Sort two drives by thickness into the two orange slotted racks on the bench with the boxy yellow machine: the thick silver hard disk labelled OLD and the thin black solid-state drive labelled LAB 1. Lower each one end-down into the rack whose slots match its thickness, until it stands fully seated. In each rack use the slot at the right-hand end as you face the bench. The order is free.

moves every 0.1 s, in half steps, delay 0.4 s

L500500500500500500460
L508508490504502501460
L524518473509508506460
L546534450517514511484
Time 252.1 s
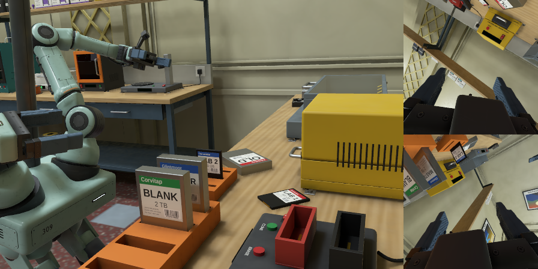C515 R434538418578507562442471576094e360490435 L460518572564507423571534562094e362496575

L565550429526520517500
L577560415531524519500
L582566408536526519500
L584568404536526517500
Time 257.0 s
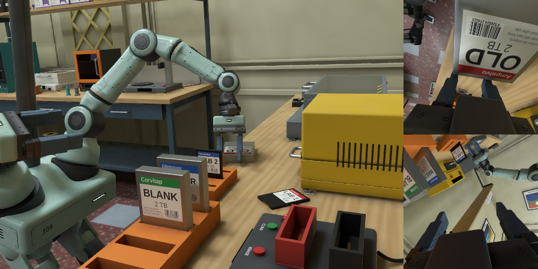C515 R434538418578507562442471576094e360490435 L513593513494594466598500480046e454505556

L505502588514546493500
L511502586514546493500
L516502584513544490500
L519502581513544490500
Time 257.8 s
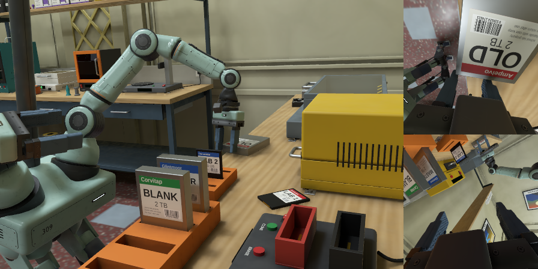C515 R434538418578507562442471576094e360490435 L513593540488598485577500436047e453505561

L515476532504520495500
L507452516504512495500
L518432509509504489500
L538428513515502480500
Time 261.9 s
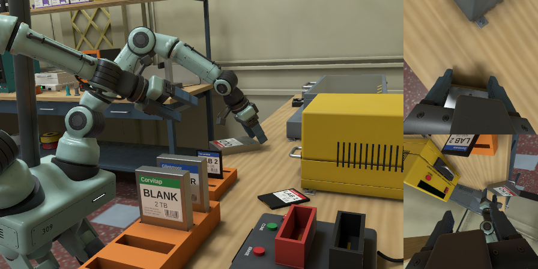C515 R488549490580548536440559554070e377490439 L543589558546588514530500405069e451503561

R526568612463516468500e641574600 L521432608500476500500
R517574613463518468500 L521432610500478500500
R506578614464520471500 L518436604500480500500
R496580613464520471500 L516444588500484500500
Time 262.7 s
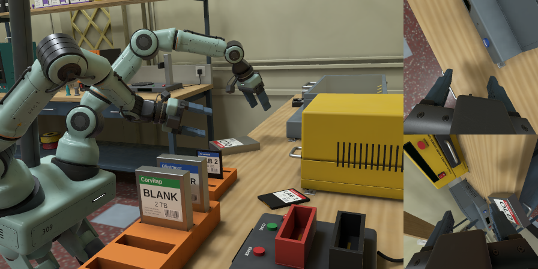C515 R499567525596528506472592528070e419508459 L550566585541588523549500413069e451505565

R469584599473520476500
R471574583478518480500
R476558566483514484500
R484536541489508491500
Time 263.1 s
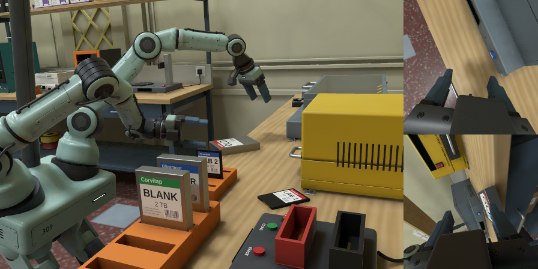C515 R497580542599513492488598514070e429523486 L551562592541588525552500415069e453507567

hold
hold
R499502502
L500500500
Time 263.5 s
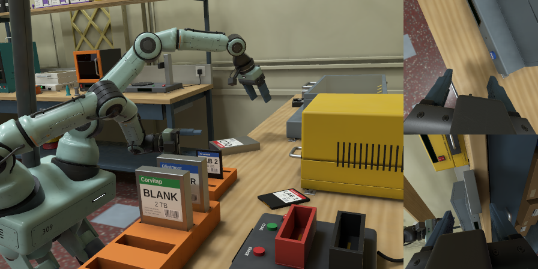C515 R493591555598501481499600502070e428540508 L551562592541588525552500415069e453507567

hold
R507502503500504500500
R520502508500512500500
R545502507500518500500
R569502500500518500500
R589500488
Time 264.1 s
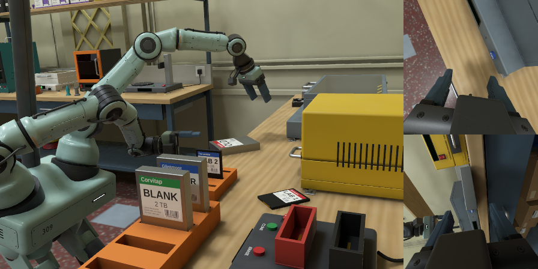C515 R492593557598500480500600500070e427544512 L551562592541588525552500415069e453507567

R598500477500506500500
R592498475
R576500477
R554500485
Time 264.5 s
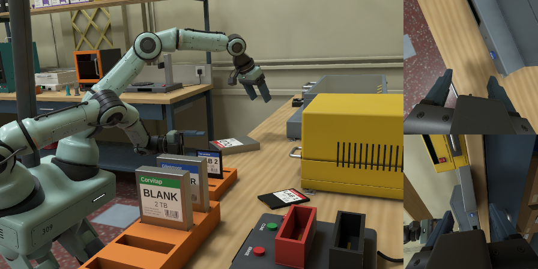C515 R498593558596500473500600500070e426549515 L551562592541588525552500415069e453507567

R530500490
hold
hold
hold
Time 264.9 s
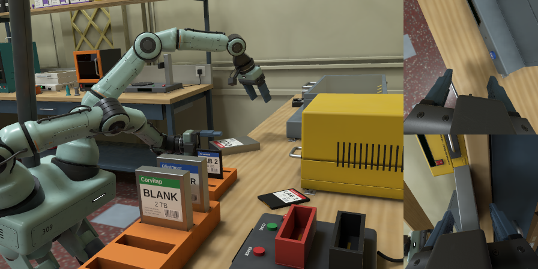C515 R512593554595500470500600500070e428554514 L551562592541588525552500415069e453507567

hold
R500500500500500500460
R500500500500500500460
R500500500500500500460
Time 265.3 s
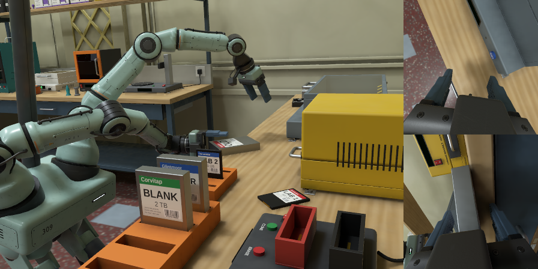C515 R516593553596500470500600500070e428555514 L551562592541588525552500415069e453507567

R500500500500500500460
R500500500500500500490
R500500500500500500490
R500500500500500500490
hold
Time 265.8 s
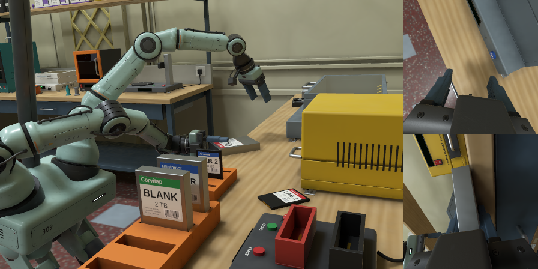C515 R516593553596500470500600500030e428555513 L551562592541588525552500415069e453507567

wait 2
R502494501502500505500
R503484499504500512500
R505472498506500522500
R507462499510500530500
R510454497510500534500
R512444496511500537500
R514432493512500539500
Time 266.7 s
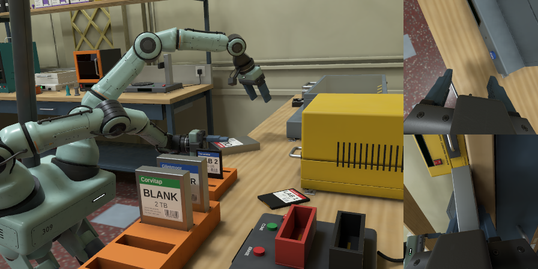C515 R516592553595502470498600501030e428555513 L551562592541588525552500415069e453507567

R515422484511498541500
R510422463509492542500
R505428429505484541500
R496434397500476537500
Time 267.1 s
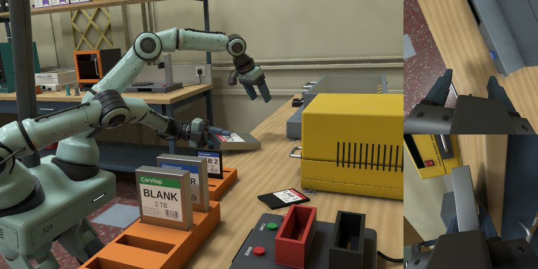C515 R517587553593521471479598506030e430546508 L551562592541588525552500415069e453507567

R489436377497472533500
R481438370496470531500
R477438370496470531500
R474436371495470528500
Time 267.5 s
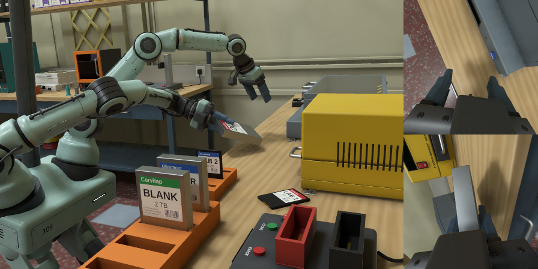C515 R519576548586545476456589510030e431535499 L551562592541588525552500415069e453507567

R472434370496470526500
R471434370495470524500
R466434370496470522500e445464379
R463434371494470521500
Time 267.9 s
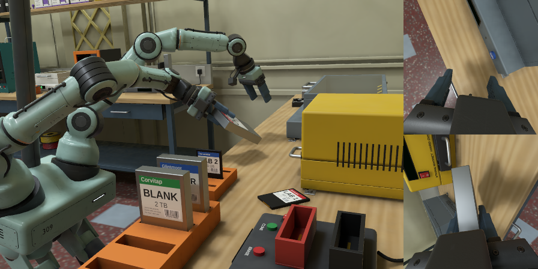C515 R517566529579561489439579502030e430521474 L551562592541588525552500415069e453507567

R463432373494470519500
R461432372493472517500
R459432371493472517500
R457434371492472514500
